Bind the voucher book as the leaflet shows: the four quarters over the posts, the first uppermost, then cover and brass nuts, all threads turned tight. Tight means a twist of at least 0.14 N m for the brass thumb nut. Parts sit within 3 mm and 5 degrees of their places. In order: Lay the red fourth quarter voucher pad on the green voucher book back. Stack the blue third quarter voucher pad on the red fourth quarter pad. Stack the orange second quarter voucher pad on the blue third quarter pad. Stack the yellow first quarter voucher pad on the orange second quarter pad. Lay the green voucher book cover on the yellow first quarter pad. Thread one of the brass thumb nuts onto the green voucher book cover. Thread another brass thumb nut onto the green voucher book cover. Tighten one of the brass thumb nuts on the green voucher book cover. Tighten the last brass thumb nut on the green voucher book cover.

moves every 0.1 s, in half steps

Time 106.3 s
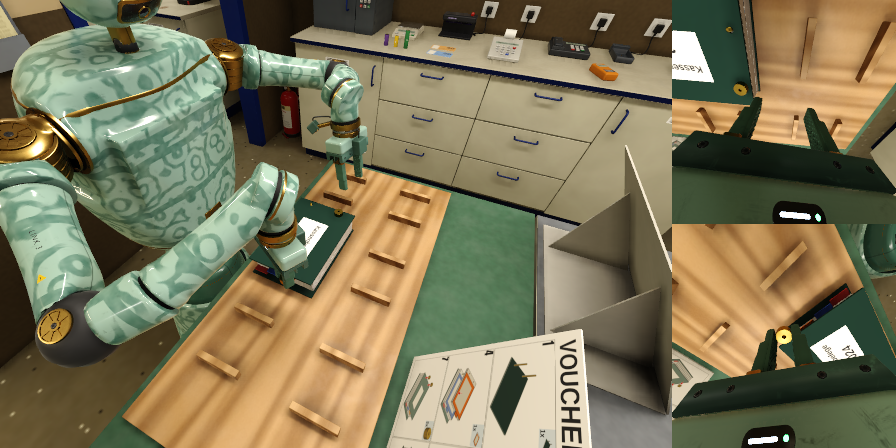C545 R476623339500600500439500580021e421590296 L511619411515597483556505583059e501583488

R510500586499478498500 L543482590467432491500
R511500603500472500500 L543482590466434494500
R513498611500470500500 L543480590463436497500
R512498614500470500500 L540480585462440498500
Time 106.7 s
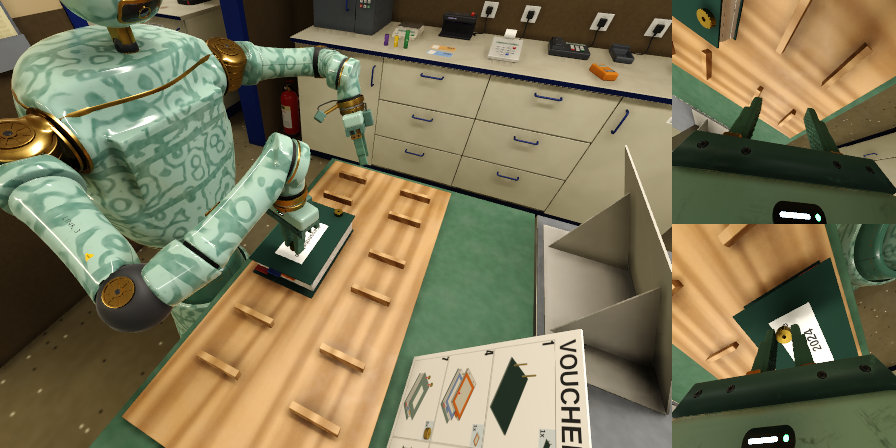C545 R479624361500600499424500566021e432590307 L520615430530590469511529595059e488581514

R512498614502470499500e557490573 L537480578464446499500
R512500614502470499500e551494580 L528484560471460500500
R512500609502470499500e545502585 L517490536482476500500
R512502605502472499500e537508588 L509496518491488500500
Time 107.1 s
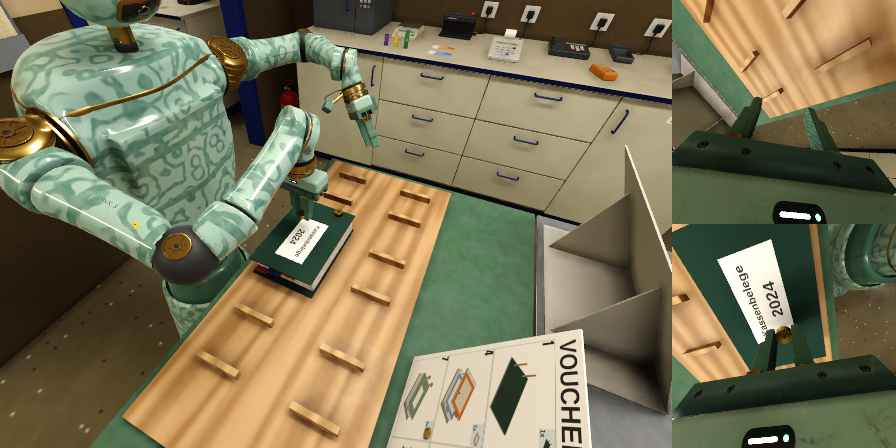C545 R482624385499600500412499547021e444588325 L526613441539584462486546588059e475574527

R512502596502474499500e529510584 L503498505
R507502572501480497500
R503504545501488497500
R502502519
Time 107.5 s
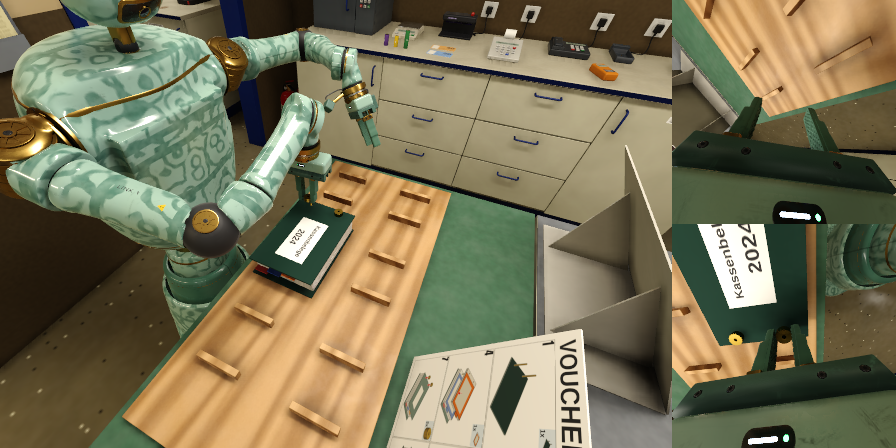C545 R484625399500600500407500536021e448590339 L526613441539584462485547587059e474573528

R501500506
hold
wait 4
R502506504
R503514507
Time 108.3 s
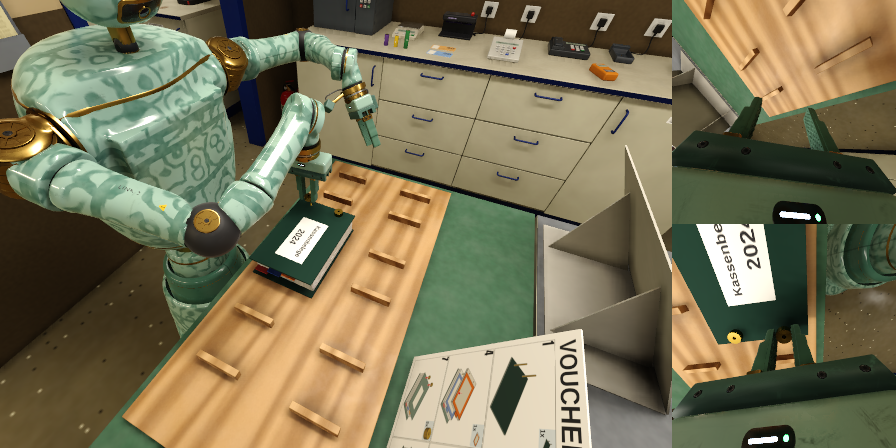C545 R484625399500600500407500536021e448591340 L526613441539584462485547587059e474573528

R504516509
R504516509
hold
R499502503
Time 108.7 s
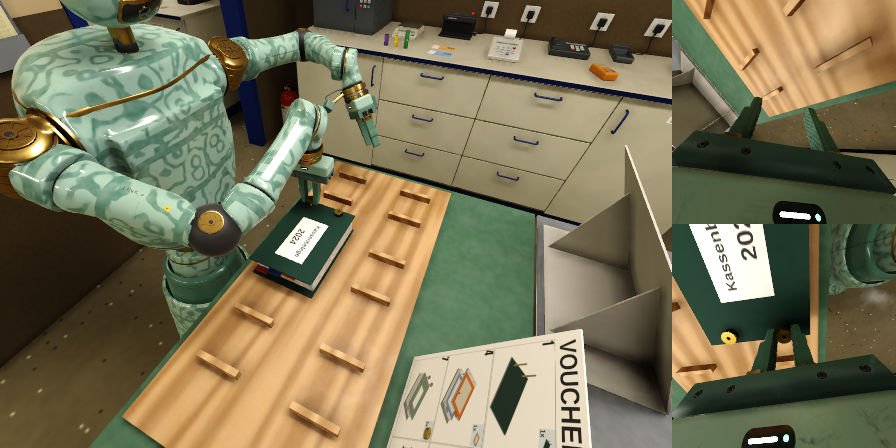C545 R485628401500600500407500536021e448593342 L526613441539584462485547587059e474573528

R498500501500498500500
hold
hold
R500500500
R500502500
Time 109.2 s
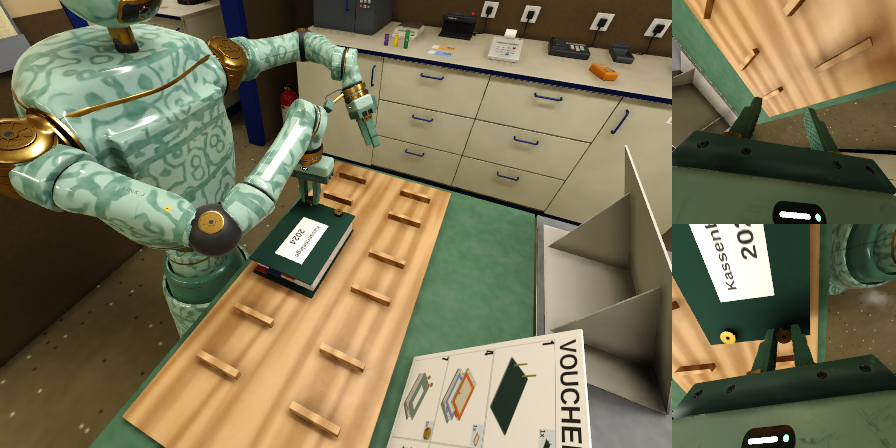C545 R485629401500600500406500535021e448593342 L526613441539584462485547587059e474573528

R499506498
R499510498
R500510500
R500506500
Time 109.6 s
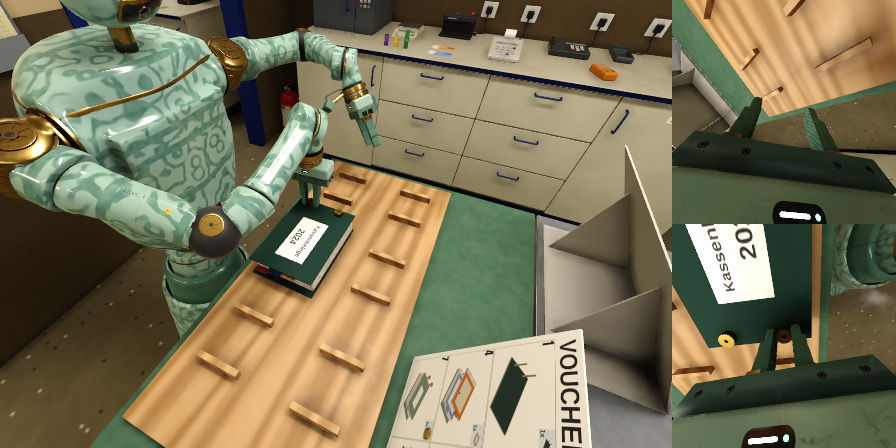C545 R485631401500600500406500535021e447595343 L526613441539584462485547587059e474573528

R500504500
hold
hold
R500500500
R500498500
R500496500
R500494500
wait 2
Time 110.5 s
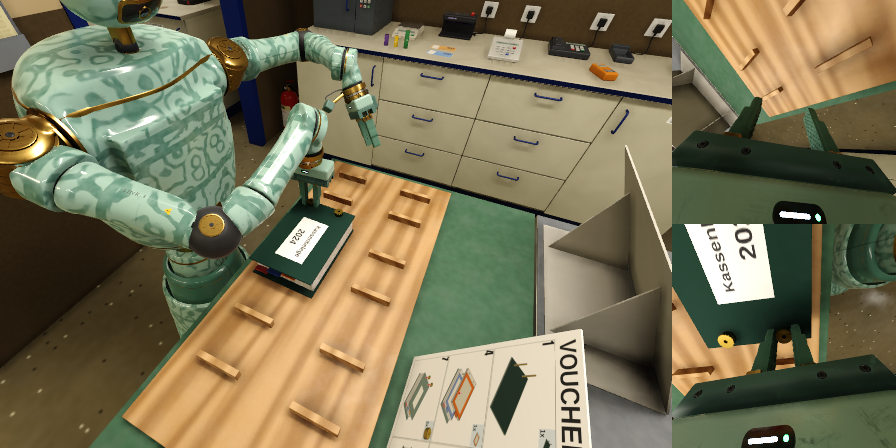C545 R485631401500600500406500535021e447595342 L526613441538584462485547587059e474573528

R500496500500516500500
R500502500500536500500
R499504498500566500500e504488494
R499502498500594500500
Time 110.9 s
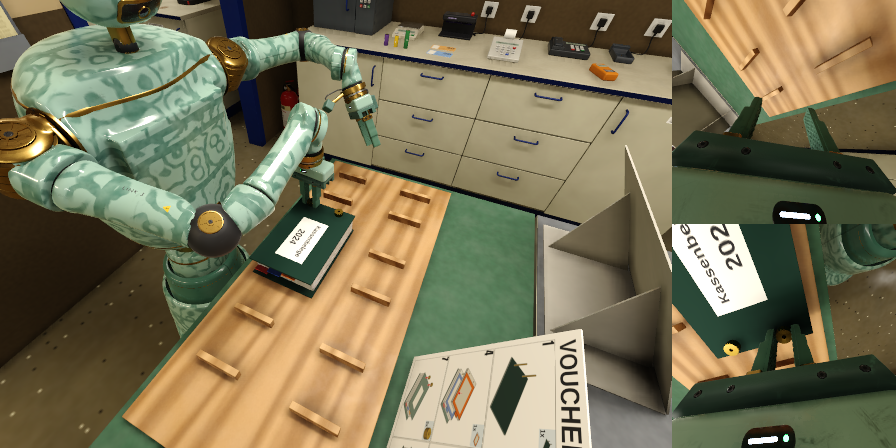C545 R485631401500600500419500559021e448593342 L526613441539584462485547587059e474573528

R500500500500606500500
R500500500500608500500
R499500498499606498500e505470491
R499500498499608498500
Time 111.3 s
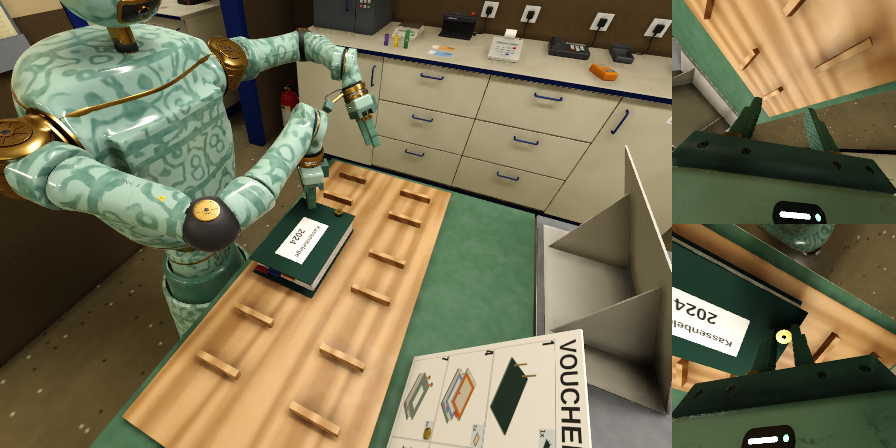C545 R485631401500600500486500599021e449586339 L526613441539584462485547587059e474573528

R499500498500606500500
R499500498500606500500
R499500498498608501500
R499500498498608501500
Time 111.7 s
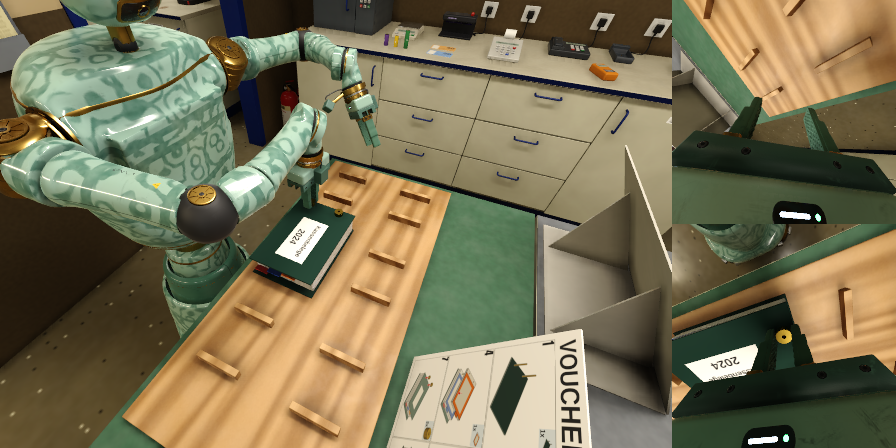C545 R485631401500600500562500579021e450578338 L526613441539584462485547587059e474573528

R498500496500608500500e503472496
R498500496500608500500
R498500496498608501500
R498500496498608501500
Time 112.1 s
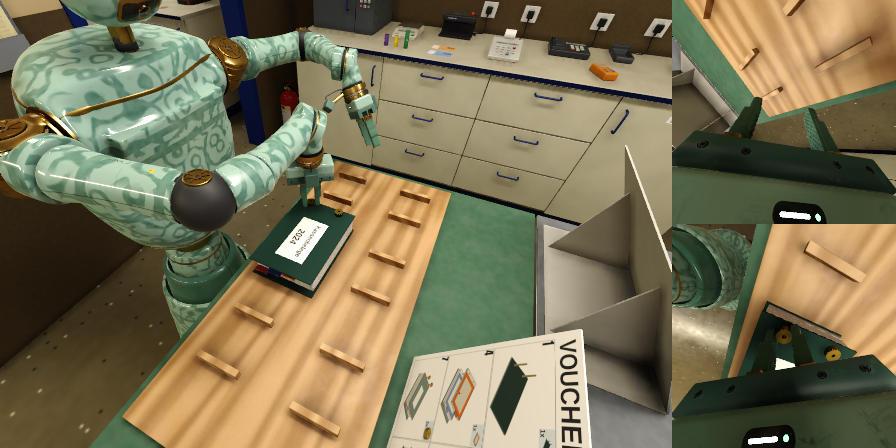C545 R485631401500600501599500510021e451571337 L526613441539584462485547587059e474573528

R498502496498608501500
R498502496498608501500
R498502496498608501500
R498502496498608501500
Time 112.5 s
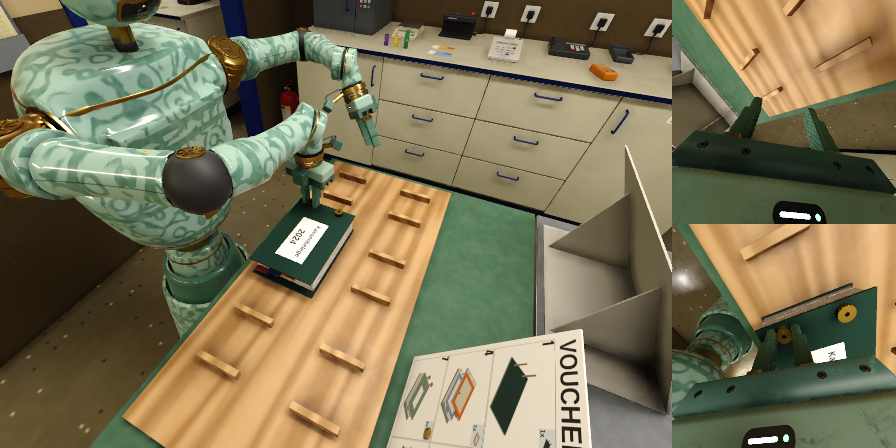C545 R485630401500600501576500435021e451563339 L526613441539584462485547587059e474573528

R497502495497606499500
R497502495497606499500
R496502495498606501500
R496502495498608501500
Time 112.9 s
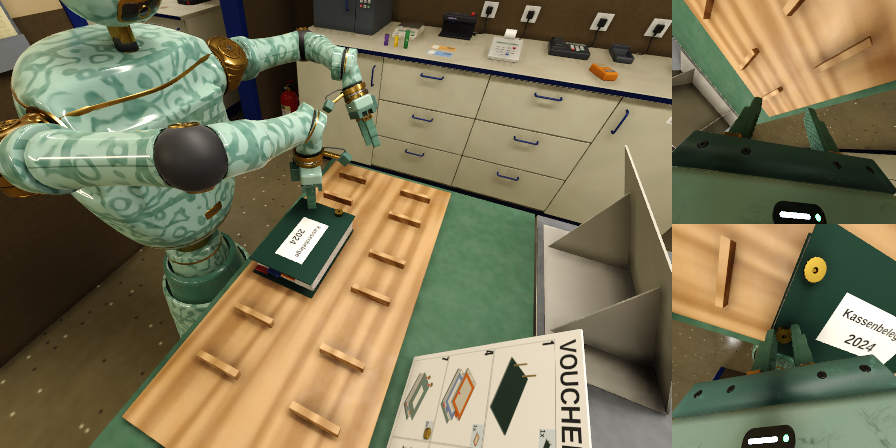C545 R486630401500600501506501400021e451555341 L526613441539584462485547587059e474573528

R496502495498608501500
R497502495497606499500
R497502495497606499500
R497502495498600501512
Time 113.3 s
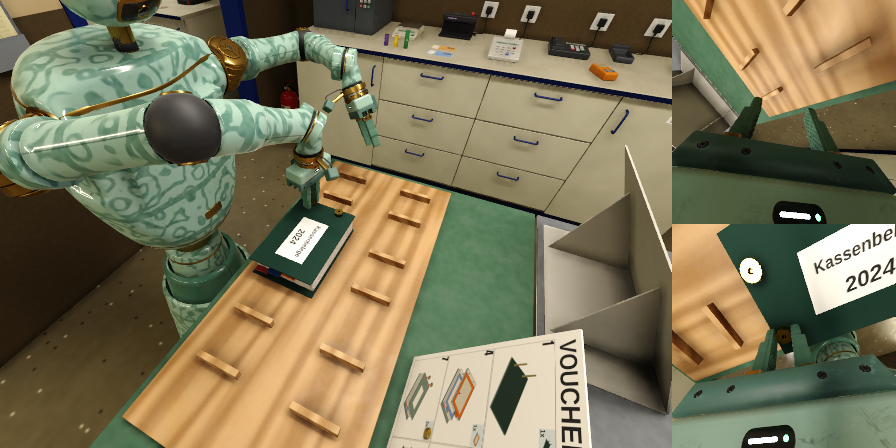C545 R485630402501600501432501427021e450546345 L526613441539584462485547587059e474573528

R497502495498564501500
R498502496498526501500
R498500501498506501500
R498498501
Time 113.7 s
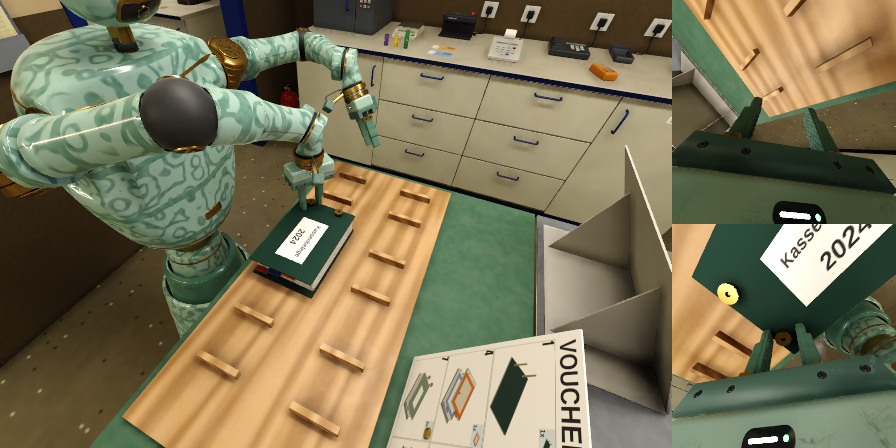C545 R485631401500600500413500450033e449544347 L526613441538584462485547587059e474573528

hold
hold
hold
hold
R498500501500454500500
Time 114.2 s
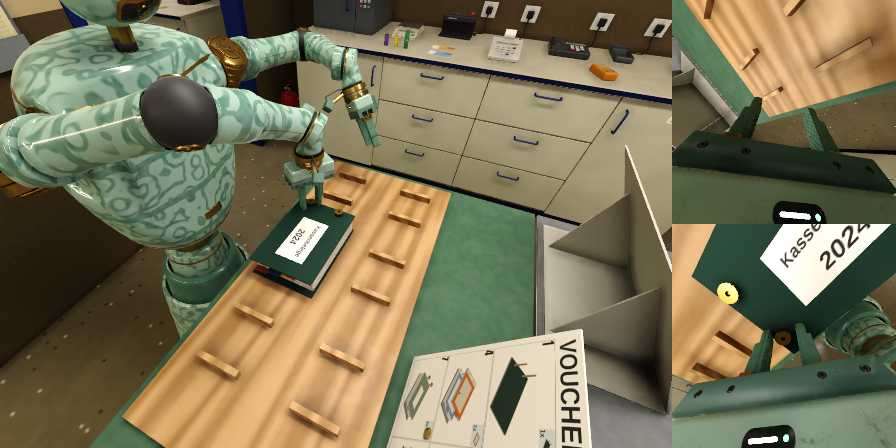C545 R485631401500600500413500450033e449544347 L526613441539584462485547587059e474573528

R498500501500406500500
R500500500500390500500
R500498500501390502500
R498500501501390502500
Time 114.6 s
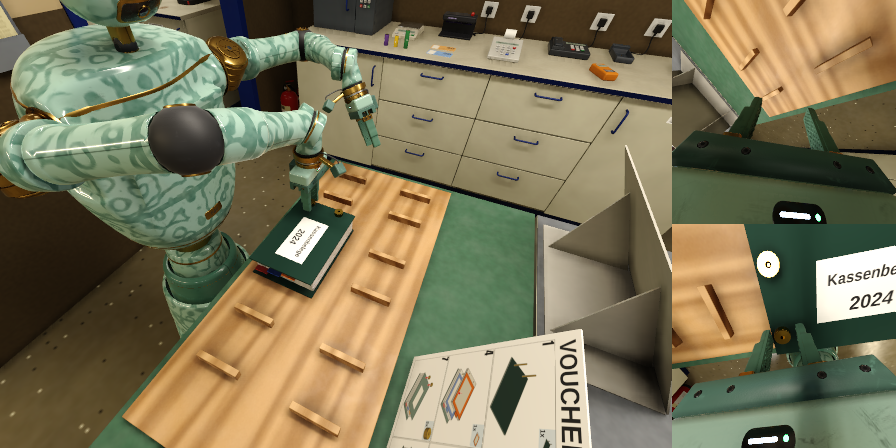C545 R485631401500600500471500404033e451552343 L526613441539584462485547587059e474573528

R498500501500388500500
R498500501500388500500
R500500500500388500500
R500500500500390500500
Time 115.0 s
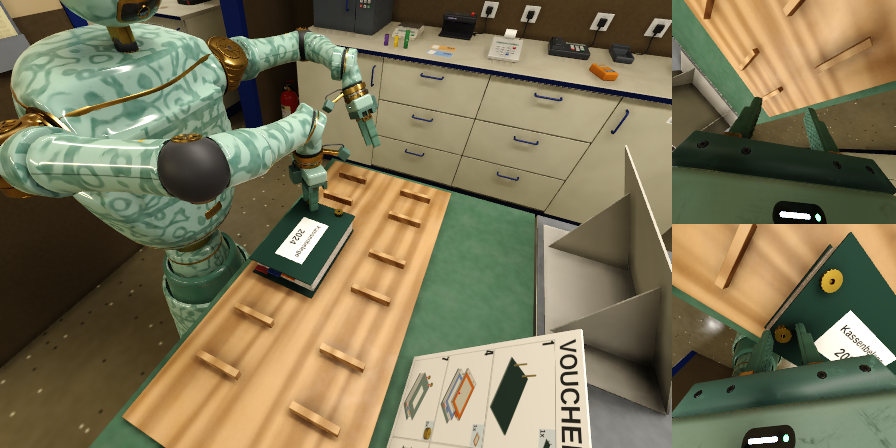C545 R485631401500600500552500415033e451561339 L526613441539584462485547587059e474573528

R498500501501390502500
R498498501501390502500
R500498500500390500500
R500500500500388500500
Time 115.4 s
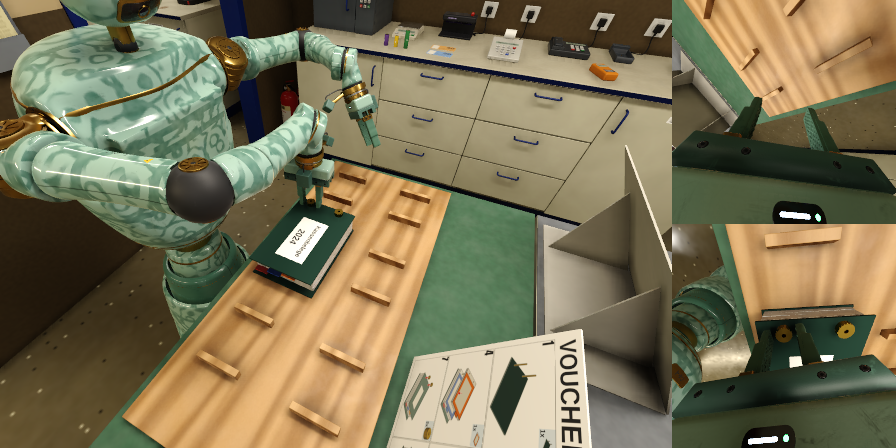C545 R485631401500600500598500481033e451569338 L526613441539584462485547587059e474573528

R500500500500390500500
R500500500500390500500
R498500501500388500500
R498500501500388500500
